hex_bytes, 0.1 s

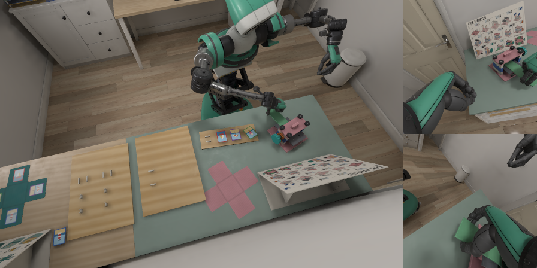R 380 962 603, 5 100 -6, 85 -1 53, 50, tips 15 15 124, 24 80 126, 6 80 125, -10 42 56, -22 42 51. L 608 808 747, -28 95 -13, -44 0 90, 0, tips 13 -43 124, 24 -50 125, 6 -53 125, -10 -41 60, -21 -40 55. Base. Camera 1021, -3 90 43, 100 4 0

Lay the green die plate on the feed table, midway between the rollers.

77180F80B800800800A1F800800800800800800800800800800800800800800800800800800800800800FFF800800800800800800800800800800800800800800800800800800
